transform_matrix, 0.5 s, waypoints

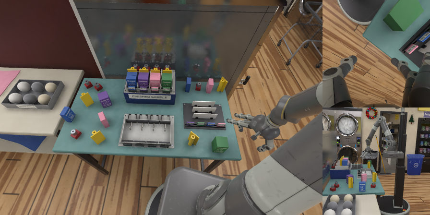R 429 -172 970, 3 4 -100, 66 75 5, 97, tips 0 -67 176, 30 124 157, 0 53 178, -30 124 157. Base. Head 15 56. Camera 9 175 1704, 54 15 -83, 27 -96 0
matrix: -0.753 0.657 0.035 0.429 0.658 0.752 0.035 -0.172 -0.003 0.049 -0.999 0.970; gripper: 0.097; thumb: 0.000 -0.067 0.176; index: 0.030 0.124 0.157; middle: 0.000 0.053 0.178; ring: -0.030 0.124 0.157
base: 0.000 0.000 0.000
head: 0.270 0.978

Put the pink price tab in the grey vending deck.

matrix: -0.370 0.926 0.082 0.491 0.929 0.368 0.037 -0.078 0.004 0.090 -0.996 0.990; gripper: 0.060; thumb: 0.000 -0.050 0.176; middle: 0.000 0.031 0.178
